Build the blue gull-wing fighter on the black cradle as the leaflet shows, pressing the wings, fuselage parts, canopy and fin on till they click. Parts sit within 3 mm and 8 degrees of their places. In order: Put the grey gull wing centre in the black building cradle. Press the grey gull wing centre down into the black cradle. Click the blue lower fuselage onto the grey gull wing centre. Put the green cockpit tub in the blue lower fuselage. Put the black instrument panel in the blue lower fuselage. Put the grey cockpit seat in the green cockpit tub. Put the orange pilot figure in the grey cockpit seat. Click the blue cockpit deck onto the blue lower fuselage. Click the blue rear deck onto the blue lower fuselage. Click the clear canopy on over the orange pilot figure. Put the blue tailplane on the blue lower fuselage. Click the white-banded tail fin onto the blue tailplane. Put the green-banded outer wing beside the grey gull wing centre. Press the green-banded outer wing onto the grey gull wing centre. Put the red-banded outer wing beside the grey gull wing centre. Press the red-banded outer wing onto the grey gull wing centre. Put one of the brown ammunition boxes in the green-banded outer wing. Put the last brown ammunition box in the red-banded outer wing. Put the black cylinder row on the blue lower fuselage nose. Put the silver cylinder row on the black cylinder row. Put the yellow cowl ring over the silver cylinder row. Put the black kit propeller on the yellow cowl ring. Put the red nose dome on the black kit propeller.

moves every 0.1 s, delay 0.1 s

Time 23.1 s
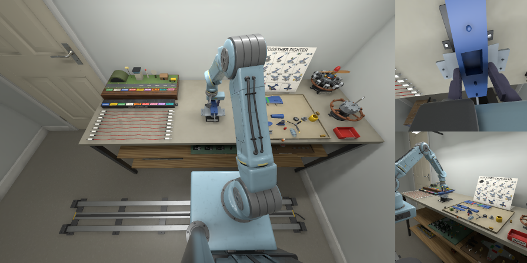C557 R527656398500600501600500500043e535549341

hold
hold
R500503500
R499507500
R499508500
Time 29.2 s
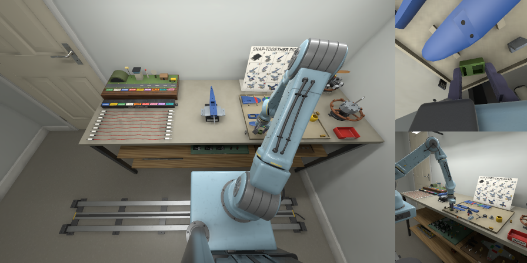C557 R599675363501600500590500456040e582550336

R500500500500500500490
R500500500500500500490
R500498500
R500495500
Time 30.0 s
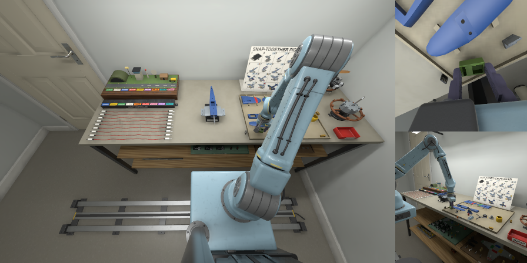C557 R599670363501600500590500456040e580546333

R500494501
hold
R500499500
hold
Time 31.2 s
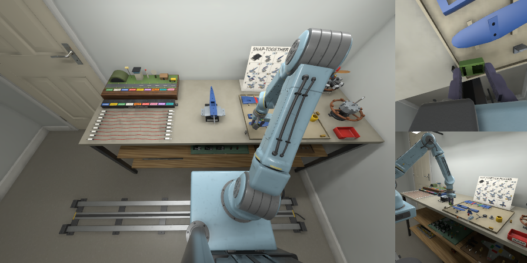C557 R588665369500600500599500488040e574543332

R479494511500481500500
R479494511500481500500
R479493511500482500500
R479494510500482500500
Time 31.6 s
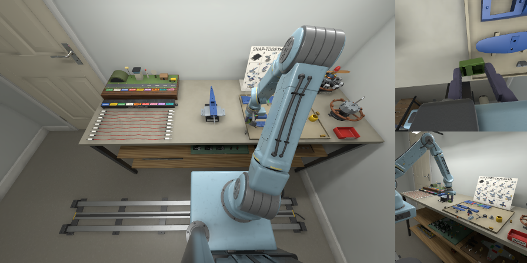C557 R580662373501600500599499513040e570542333

R479494510500482500500
R479494511500482500500
R479494511500482500500
R479494511500481500500
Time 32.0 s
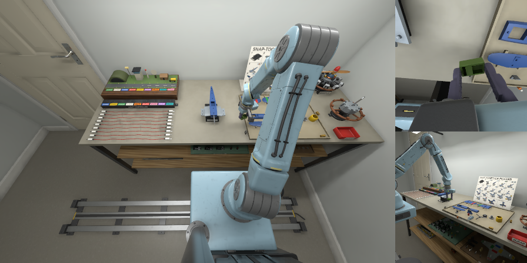C557 R569660379501600500590499543040e566542333

R479494510500482500500
R479494510500482501500
R479494510500482501500
R479494511500481500500
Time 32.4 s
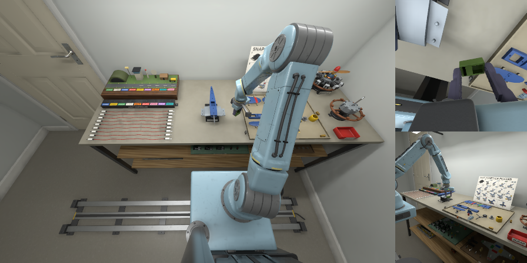C557 R560657383500600500575500566040e564542334

R478494511500481500500
R479494511500482500500
R480494510500482500500
R479494511500482500500
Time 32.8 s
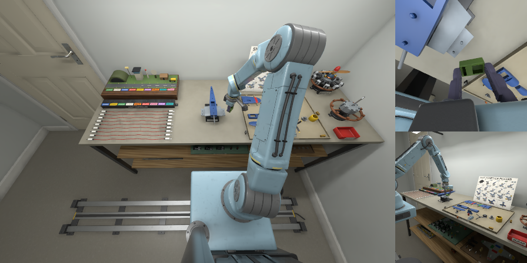C557 R552655387501600500556500583040e561543335

R479494511500482500500
R479494511501482501500
R479495511500481501500
R478495511500481500500
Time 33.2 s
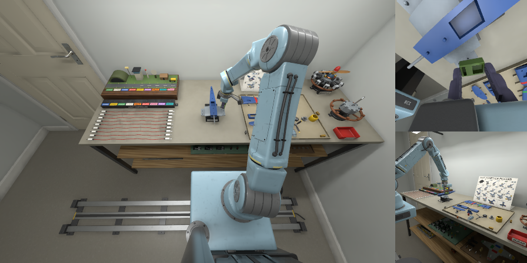C557 R542652393500600500527500596040e559544337

R478495511500482500500
R481496509500484500500
R483498509500485500500
R486502507500490500500
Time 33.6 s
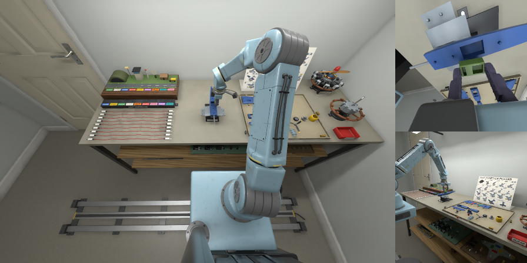C557 R534651397501600500504500600040e557547340

R489504505500495500500
R494503503
R499502501
hold
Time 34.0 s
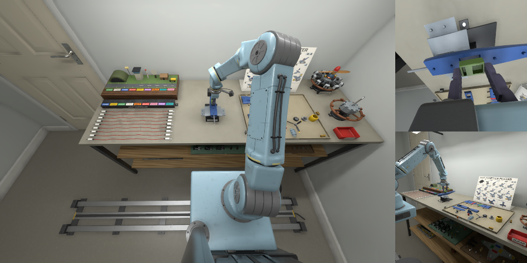C557 R532652398501600500501500600040e555548341

hold
hold
R500504500
R500508500501499500500
R499509499
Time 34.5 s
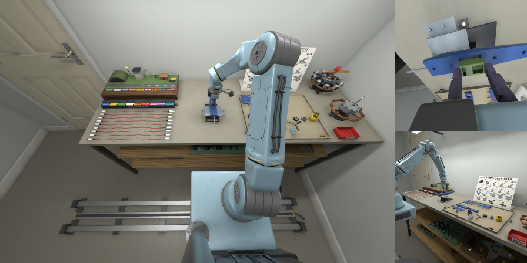C557 R532653398501600500501500600040e555549342

R500508499500500500500
R500509500
R500511500
hold
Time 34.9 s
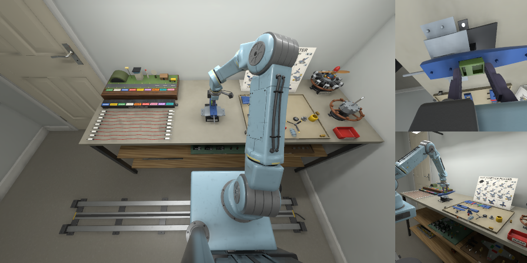C557 R532655399501600503501497600040e555549343

R500510500
hold
hold
R500506500
R500501500498500500500
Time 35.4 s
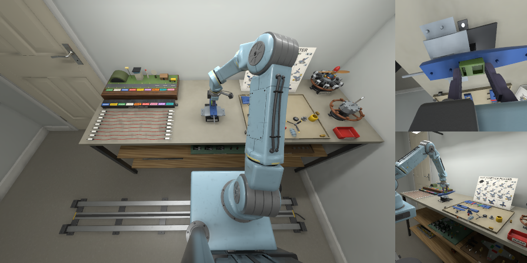C557 R532655399501600503501497600040e555549343

R500496500
R500490500500500500500
R500487501
R500490500501500500500
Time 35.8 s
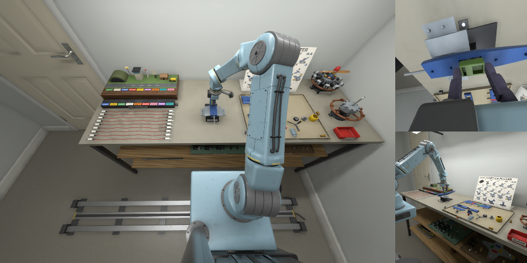C557 R532651398501600502501498600040e555548341

R500497500499500500500
R500502500497500500500
R500504500497500500500
R500504500497500500500
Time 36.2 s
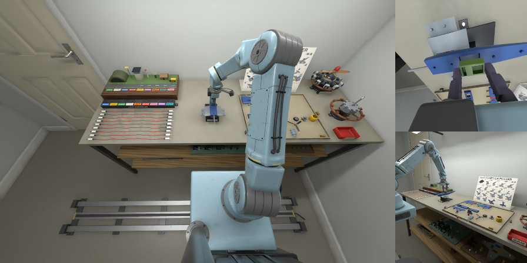C557 R532651398501600500501500600040e555548341

hold
R500502500
hold
R500500500
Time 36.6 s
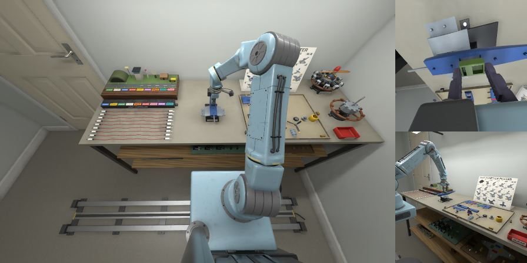C557 R532652398500600498501502600040e555549342

hold
hold
R500504500
R500508500499500500500
R500509500
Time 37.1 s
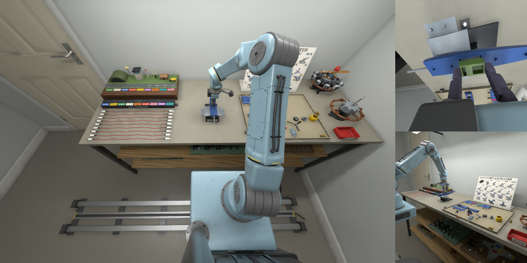C557 R532654398500600497501503600040e555550343

R500508500
R500509500
R500511500
hold
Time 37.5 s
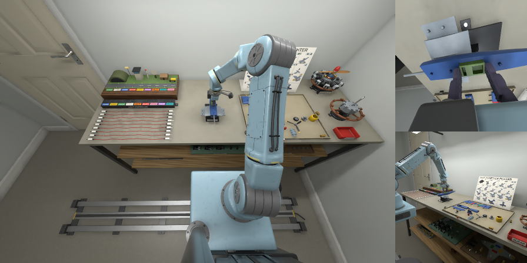C557 R532657398500600498501502600040e555552344

hold
R500498500
R500494500
R500489501
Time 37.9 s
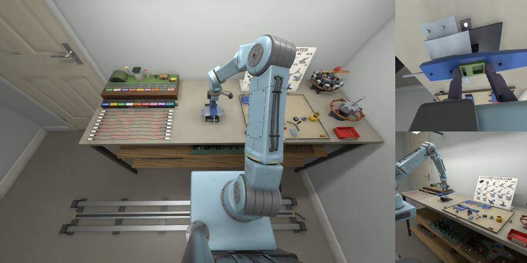C557 R532656398501600497501503600040e555551344

R500486500501500500500
R500487500
R500490500
R500498501499500500500
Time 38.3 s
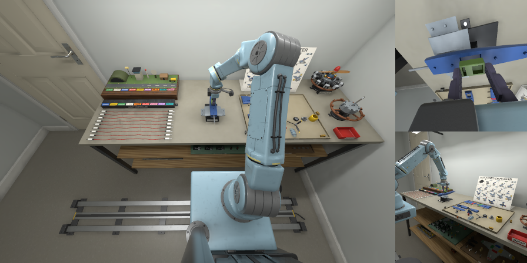C557 R532650398500600498501502600040e556548341

R500505500
R500506500
hold
hold
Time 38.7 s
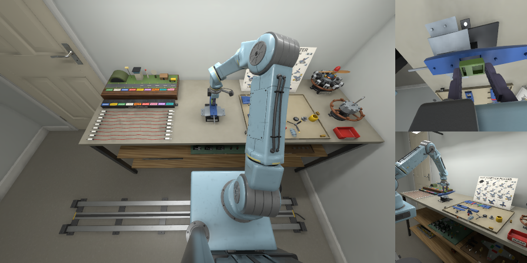C557 R532652398500600497501503600040e555549342

hold
R500504500
R500508500
R500509500
R499508500
R499509499
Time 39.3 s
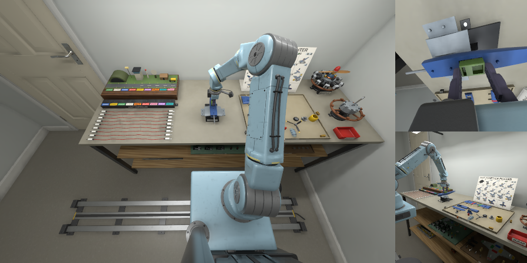C557 R532654399501600498501502600040e555551343

R499511499
hold
R500511500
hold
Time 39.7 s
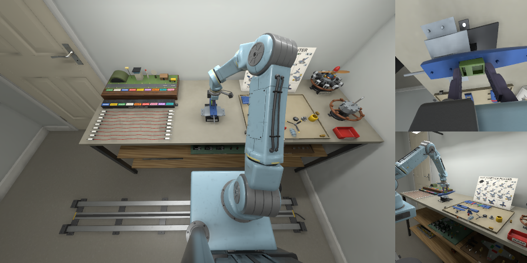C557 R532655399501600500501500600040e555550344

hold
R500506500
R500502500497500500500
R500496500499500500500
R500491500
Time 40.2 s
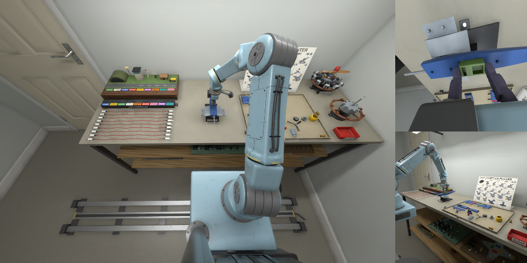C557 R532654398501600498501502600040e555550343

R500488500501500500500
R500490500
R500496500
R500502500498500500500
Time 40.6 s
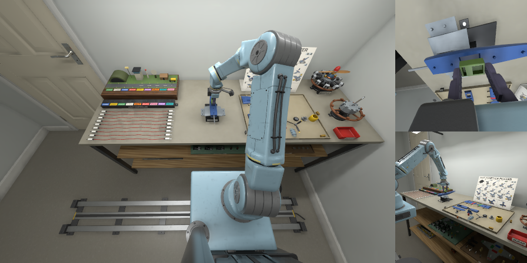C557 R532650398501600499501501600040e555548341

R500505500497500500500
R499505500
R499502500499500500500
R500500500
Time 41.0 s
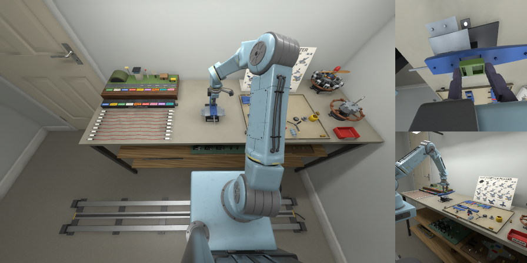C557 R532652398500600496501504600040e555550342

hold
hold
hold
R500504500
R501508500
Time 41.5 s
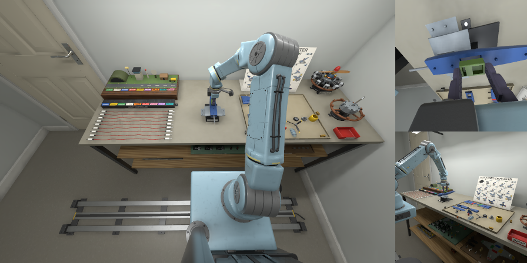C557 R532652398500600496501504600040e555550343

R501510500
R500509499
R500509499
R500511499
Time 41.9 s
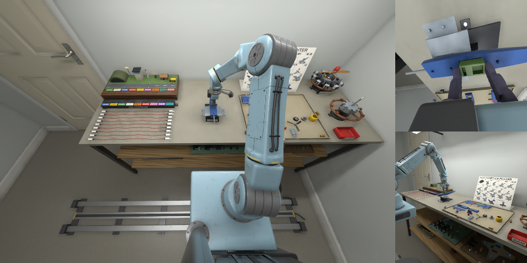C557 R532655399500600498502502600040e555551344

R500511499
hold
R500511499496499501500
hold
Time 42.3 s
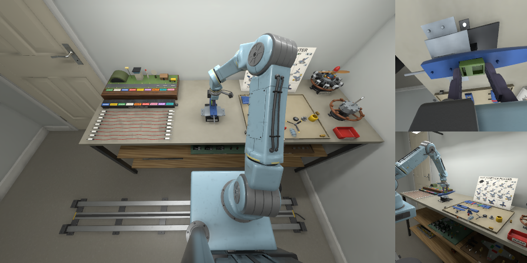C557 R532655399500600499501501600040e555551344

hold
R500507499497500500500
R500502499
R500497500498500500500
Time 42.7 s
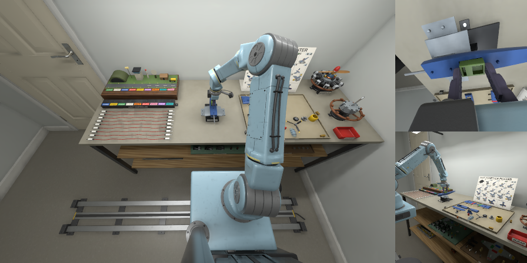C557 R532654398500600498501502600040e556550343

R500491500500500500500
R500488500
R500490500501500500500
R500498500499500500500
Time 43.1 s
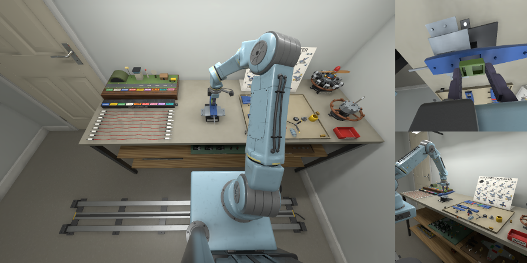C557 R532651398500600498501502600040e556548341

R500504499497500500500
R500505500
R500503500
hold
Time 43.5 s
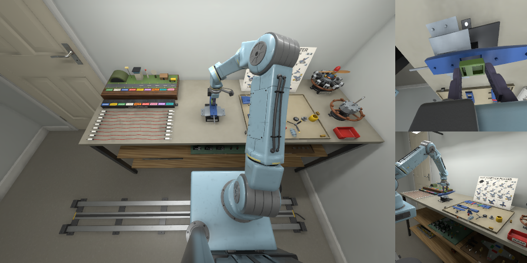C557 R532652398500600496501504600040e556550343

hold
hold
R500503500499499500500
R500507501
R500510501
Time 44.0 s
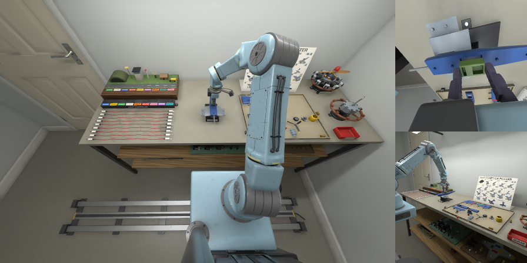C557 R532653398500600495500505600040e556551343

R500509500
R500509500
R500511500
hold
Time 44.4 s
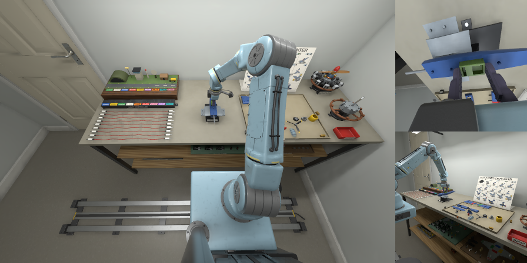C557 R532656398500600495500505600040e556552344

hold
R500499500
R500495500
R500490500
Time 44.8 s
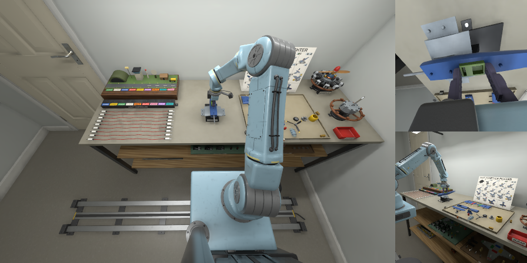C557 R532656398500600495500505600040e556552344

R500486500
R500487501501500500500
R500490501
R500498500
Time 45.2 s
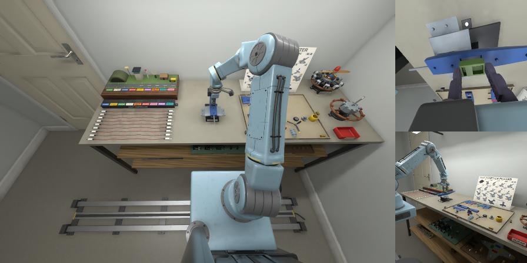C557 R532651398500600495500505600040e556549342

R500504500499500501500
R500505500
R500502500
hold
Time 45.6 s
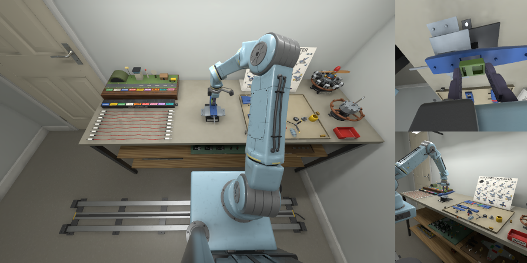C557 R532652398499600495500505600040e556550343

hold
hold
R500503500
R500506499500501500500
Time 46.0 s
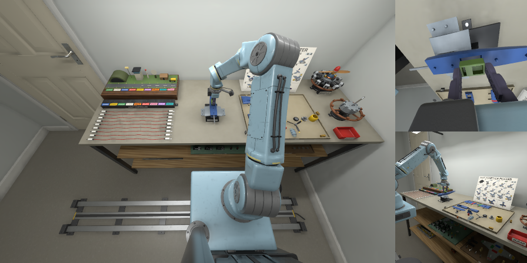C557 R532653398499600495500505600040e556550343

R500505499
R500502500
hold
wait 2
R500503500
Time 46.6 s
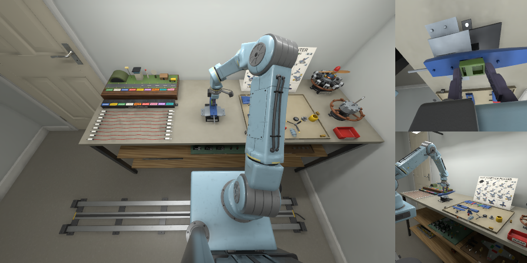C557 R532654398499600495501505600040e556551343

R500506500
R500507500
R500506500
hold
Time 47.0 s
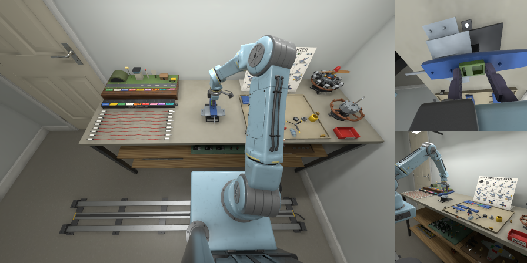C557 R532656398499600495501505600040e556552345

R500501500
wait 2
R500501499
R501501498499499500510
R500501498499499500506
R500501499
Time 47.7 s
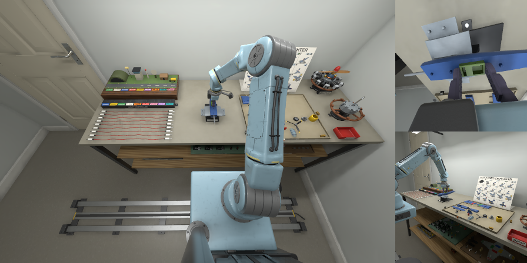C557 R532656398499600495500505600042e556552344

hold
hold
hold
R500494500
R502486500500501500481
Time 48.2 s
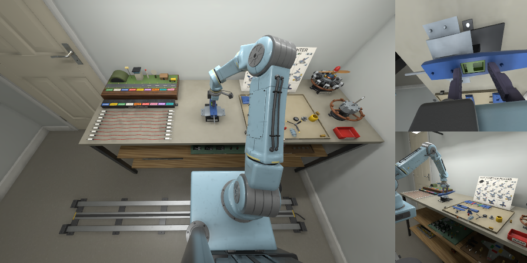C557 R532655398499600495500505600046e556552344

R509481495
R519482487
R530495478501501500500
R538510470
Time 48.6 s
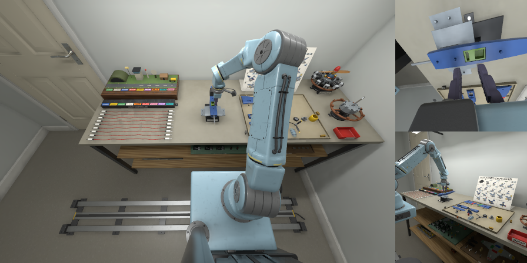C557 R538649394499600495501505600027e561545338

R541518467501501499500
R542519467501501499500
R542519467501501500500
R542518467501501500500
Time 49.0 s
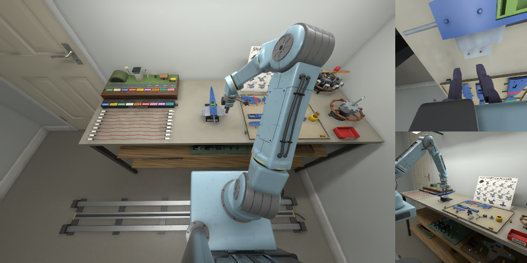C557 R555657379500600497503503600027e570542332

R542519467501501500500
R541519468502501500500
R539519470
R534518472501501499500
